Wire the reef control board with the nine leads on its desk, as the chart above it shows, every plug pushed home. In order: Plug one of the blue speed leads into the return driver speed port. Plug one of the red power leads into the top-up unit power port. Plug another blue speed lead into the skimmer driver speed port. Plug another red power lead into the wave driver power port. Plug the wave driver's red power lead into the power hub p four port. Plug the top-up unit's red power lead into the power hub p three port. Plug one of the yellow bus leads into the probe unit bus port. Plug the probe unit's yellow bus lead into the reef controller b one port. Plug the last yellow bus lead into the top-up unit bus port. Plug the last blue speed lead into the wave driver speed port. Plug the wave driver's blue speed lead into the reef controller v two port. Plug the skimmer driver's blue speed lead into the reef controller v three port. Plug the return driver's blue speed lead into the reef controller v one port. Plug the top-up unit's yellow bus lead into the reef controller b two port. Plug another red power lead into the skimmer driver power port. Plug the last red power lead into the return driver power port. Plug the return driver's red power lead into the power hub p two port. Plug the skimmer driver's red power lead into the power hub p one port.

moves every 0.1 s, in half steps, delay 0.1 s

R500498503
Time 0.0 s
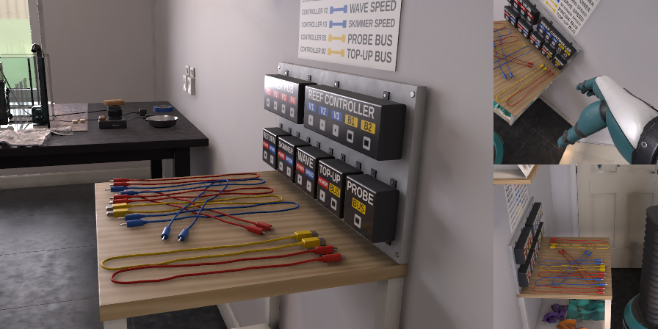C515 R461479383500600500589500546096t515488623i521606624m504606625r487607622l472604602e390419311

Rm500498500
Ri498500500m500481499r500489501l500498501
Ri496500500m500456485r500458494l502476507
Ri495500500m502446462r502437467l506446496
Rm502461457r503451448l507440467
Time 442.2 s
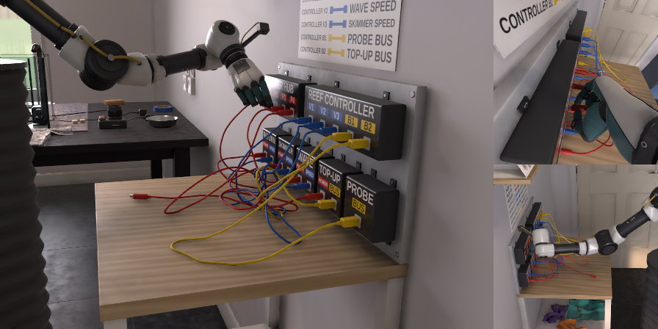C515 R515546553548587507514500401000t513537605i518559610m507545563r490543556l478542551e419521540

hold
hold
hold
R497498502
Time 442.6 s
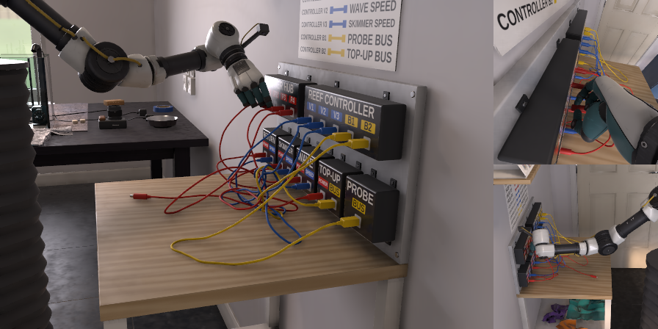C515 R515546553548588507514500401000t513537605i518558610m507545563r490543556l478542551e419521539

R490498500
R484496495
R481496491t507524484i506475480
R485494493t506520488i505478484m500501499r500500499l500501499
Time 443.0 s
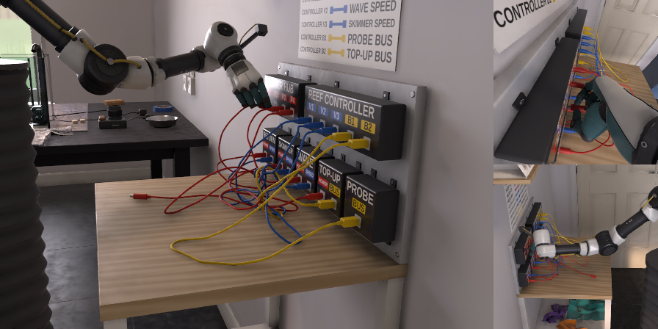C515 R514546553548587507514500401000t514537606i518558610m507545563r490543556l478542551e418523538

Rt505516491i504482488m500501498r499501498
Rt504512494i503485491
Rr499500500
Rm500499501r500500501l500499501
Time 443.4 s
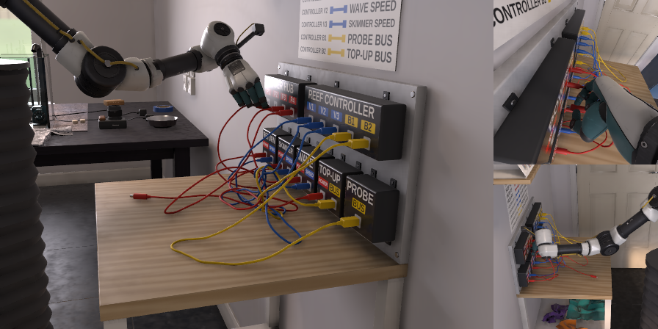C515 R512546552548587507514500401000t515536606i518558609m507546561r490544555l478543550e417524536

hold
R494496499
hold
R495496496
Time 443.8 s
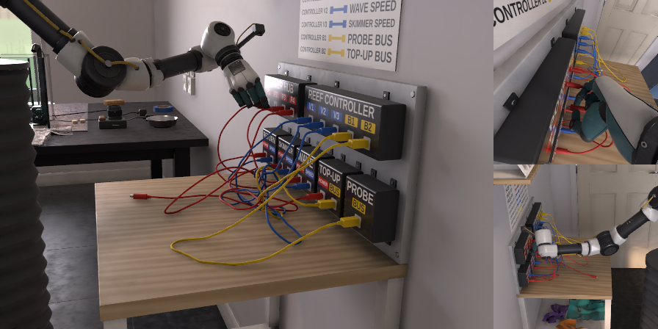C515 R512546552548587507514500401000t515536606i519557609m507545562r490544555l477542551e417524536

hold
hold
hold
R496494501501496492500
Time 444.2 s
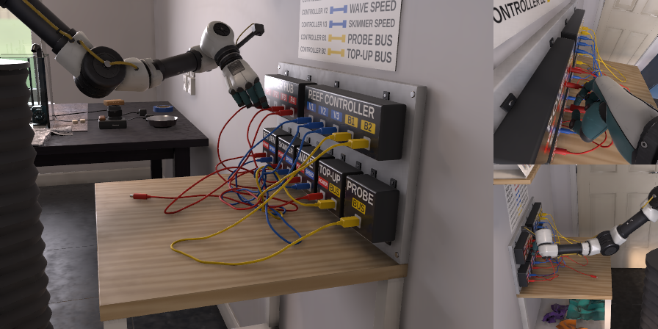C515 R512546552548587507514500401000t515536606i519557609m507545562r490544555l477542551e417524535

R496494501504492485500
R493496498503488480500
R495496496503488480500
hold
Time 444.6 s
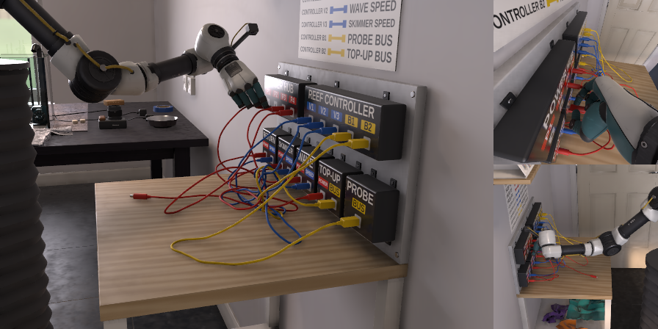C515 R512546552553584510518500402000t515536606i519557609m507545562r490544555l477542551e415526531

R498496501501496494500
hold
hold
R497496500
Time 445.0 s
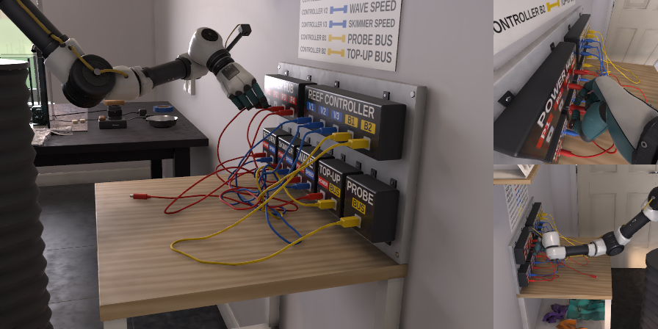C515 R512546552559580513523500403000t515536606i519557609m507545562r490544555l477542551e413528528

R500496500500502500500
R507498500500504500500
R511500502500504500500
R511498502
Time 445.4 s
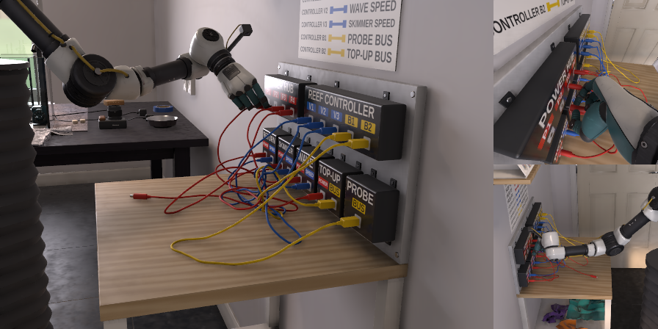C515 R513546552559580513521500402000t515536606i519557609m507545562r490544555l477542551e413528529

R507498502
R501494502
R500492503t504515492i502485490r500499500l501500500
Rt504514492
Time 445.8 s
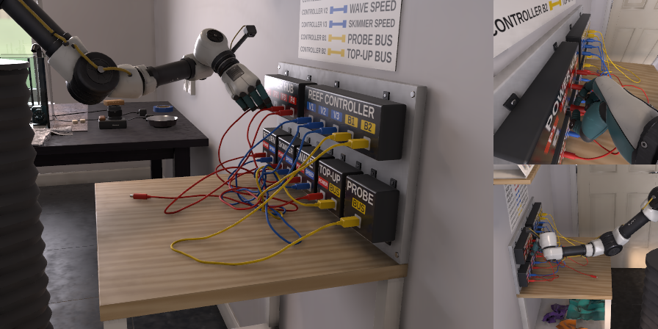C515 R515546552559580512520500402000t515536606i519557609m507545562r490544555l477542551e414527531

R500494503t504515492
R500494503t504517490i502483488
Rt505520488i503480486
R500492503t505522486i503478484
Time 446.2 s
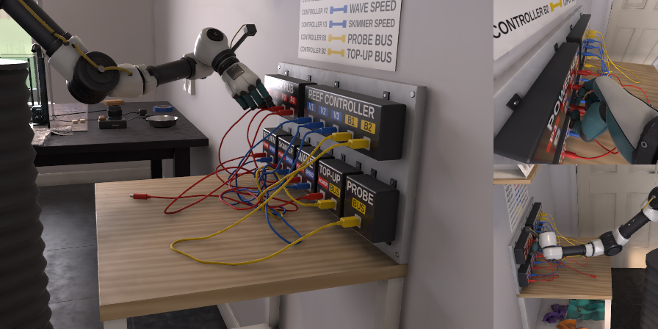C515 R515546553559580512521500402000t515536606i520557609m507545562r490543556l478542551e414527531

Rt506524484i505477482
R501494502t506526481i506475479
R503494500
R503494500
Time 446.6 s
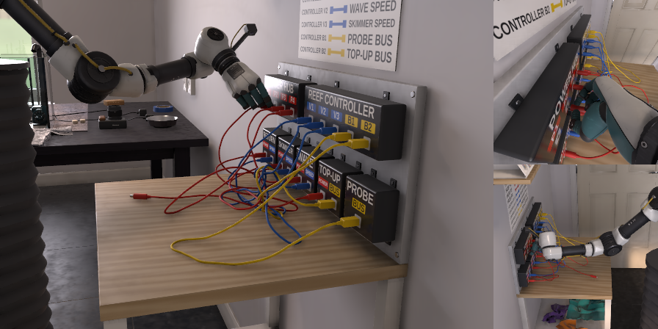C515 R515546553559580512520500402000t515536606i518557609m507545562r490543556l478542551e415526532

R503494500
R503496500
hold
R503496500
hold
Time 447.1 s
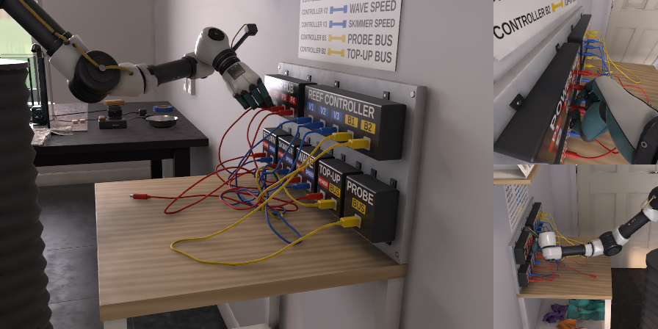C515 R515546553559580512521500402000t515536606i518557609m507545562r490543556l478542551e415526532

hold
R506494501
R508494504
R511494505
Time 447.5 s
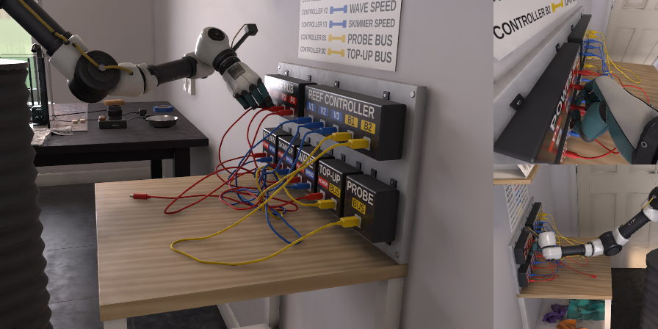C515 R516546553559580512521500402000t515536606i518557609m507545562r490543556l478542551e415526532

R512496503
R511494505
hold
hold
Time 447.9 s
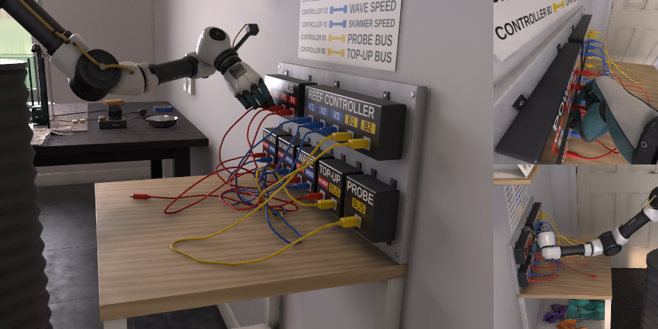C515 R516545553559580512520500402000t514536606i518558609m507545562r490543556l478542551e415525533

R511496505
R514496505
R516496505
R516496505
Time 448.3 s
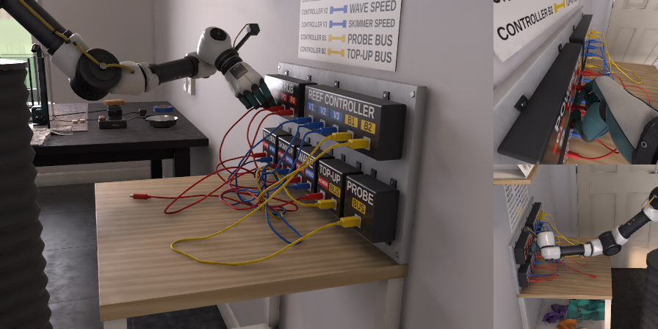C515 R517545554559580512521500402000t514536606i518558609m507545562r490543556l478542551e416525533

R515496507
R516496505
R516496505
hold
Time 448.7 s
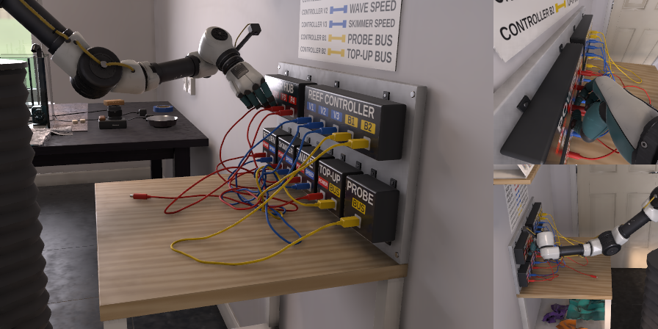C515 R517545554559580512520500402000t513536606i518558609m507545562r490543556l478542551e416524535

R508498501
R502498499
R500498500
hold
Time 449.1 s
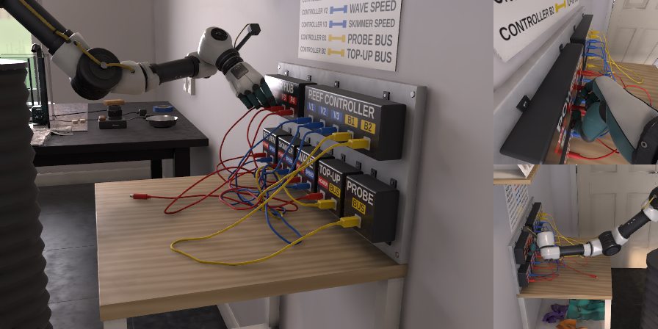C515 R517545554559580512521500402000t514536606i518557609m507545562r490543556l478542551e416525534

hold
Rt506520487i505479485
Rt502507497i501492496
Rt500499500i500501500
Rt500497500i500503500
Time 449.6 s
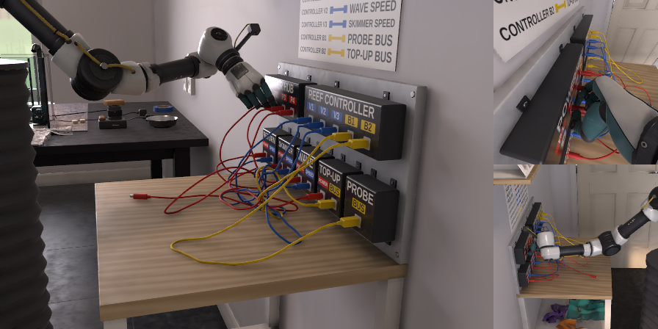C515 R517545554559580512520500402000t513536606i518557609m507545562r490543556l478542551e416525534

Rt500495501i500506500
Rt502490501i499510499m500499505r500498504l501498504
Rt503491501i499507499m500498507r500499504l500499503
Rt503498500i499504499m500498508r500498507l501498506
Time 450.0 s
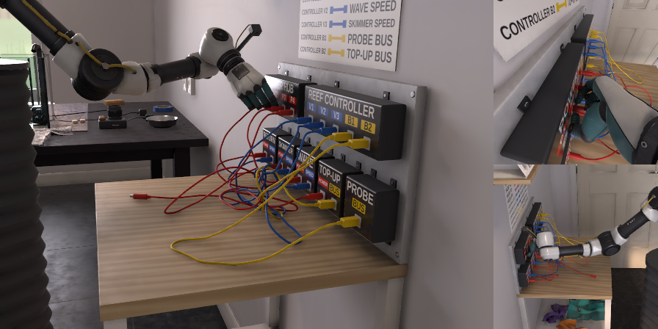C515 R518546554559580512520500402012t514527607i518566609m507544565r490541558l478540553e416525534

R494492499i500500499r500499506l500499503
R484476495t502502500i500499500m499500504r500500504l500500503
R467458489i500499500m499501504r500500502l500500502
R439448485501496504500i500499500r500500502
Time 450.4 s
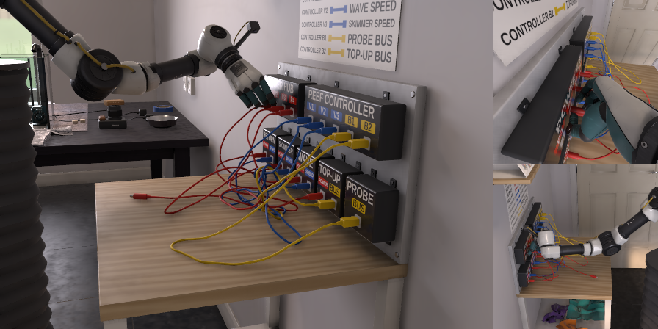C515 R516543553559580512520500402012t517527607i517567608m506542572r490541564l478540557e416525533

R421456483500488510500l501500501
R419480490499478516500l501500501
R430506499497470520500
R435524506495462524500
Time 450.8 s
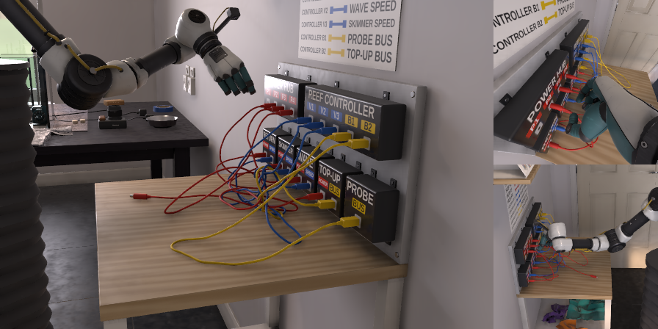C515 R502537551552584518530501405012t517528607i517566608m506543574r490540566l479539559e413528521

R435530510494456526500
R431534514492448530500
R429538517494440532500
R433542520494436532500
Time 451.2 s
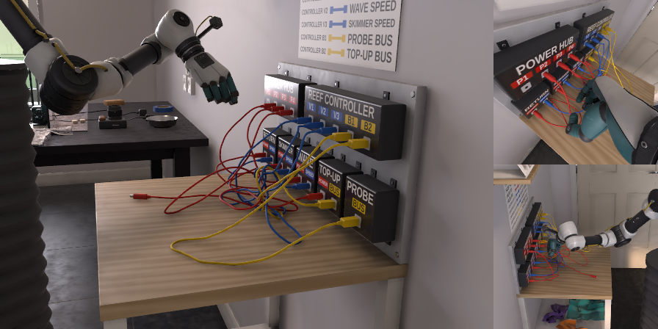C515 R488545554528592527559506419012t517528607i517566608m506543574r490540566l479539559e409528507

R440546519495434534500
R449550518498432534500
R459552515503432535500
R468554511508432534500
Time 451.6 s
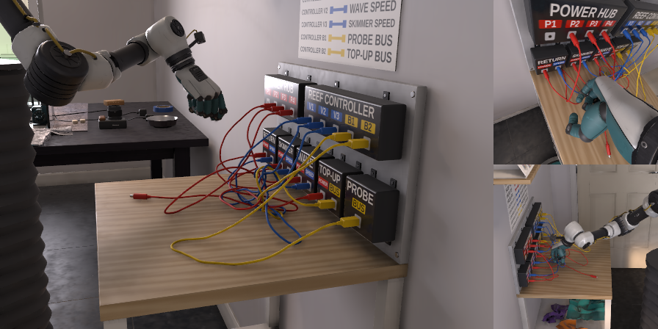C515 R476553557498596529584518448012t517528607i517566608m506543574r490540566l479539559e410521491

R474552504512434533500
R475550496517432530500
R476546488522434526500
R476540478524434520500
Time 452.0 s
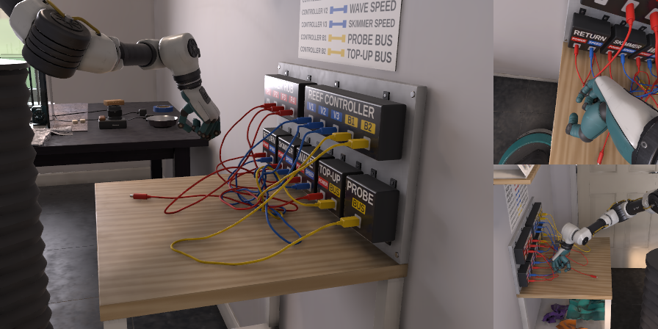C515 R468566557459588525591542499012t517528607i517566608m506543574r490540566l479539559e415506481

R473536470523434515500
R471530464524434510500
R473524460524438505500
R483514456523442501500
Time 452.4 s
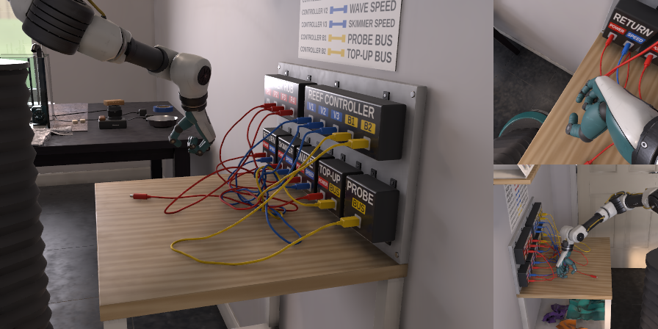C515 R462573552442580516578548540012t517528607i517566608m506543574r490540566l479539559e418496476

R489506454523446498500
R496498451525448494500
R501494447527452493500
R500496443527454490500
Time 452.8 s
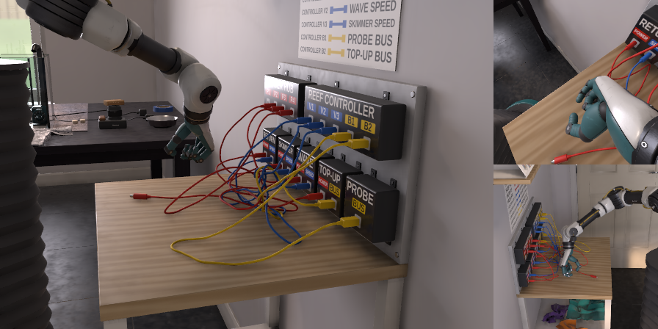C515 R459575540440579505553536577012t517528607i517566608m506543574r490540566l479539559e420490476

R492498441529456489500
R484504440528460487500
R476508440525462487500
R469514444522466486500
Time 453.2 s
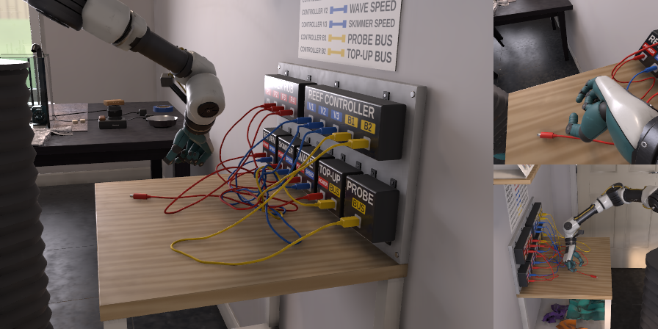C515 R458576528445583504530516594012t517528607i517566608m506543574r490540566l479539559e422486475

R468518449521468487500
R472524461516476491500
R478528477511484495500
R487520489506492498500
